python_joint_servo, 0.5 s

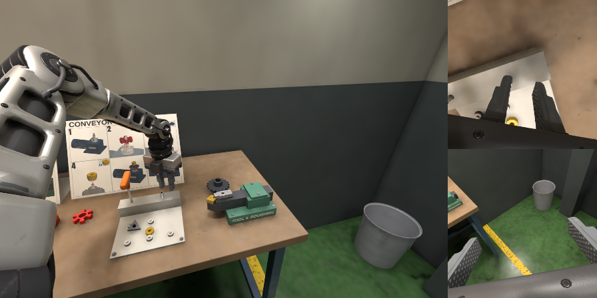R joints 124 128 -34 138 -42 95 8, 154 -336 426, 86 20 -47, 29 -95 12, 110. L joints -46 127 1 75 -43 54 6, 428 529 90, 1 0 -100, 34 -94 0, 28. Torso joints 451. Base. Head 36 26. Camera 114 54 495, 72 53 -44, 59 -81 0
right.servo_j([2.170, 2.235, -0.589, 2.404, -0.740, 1.655, 0.143])
right.gripper.move(0.110)
left.servo_j([-0.811, 2.224, 0.018, 1.312, -0.759, 0.942, 0.101])
left.gripper.move(0.028)
torso.move(0.451)
base.move(0.000, 0.000, 0.000)
head.move(0.634, 0.459)

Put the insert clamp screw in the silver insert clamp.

right.servo_j([2.168, 2.217, -0.620, 2.412, -0.749, 1.626, 0.136])
left.servo_j([-0.721, 2.167, -0.067, 1.342, -0.786, 0.942, 0.105])
left.gripper.move(0.027)
base.move(0.000, 0.000, -0.023)
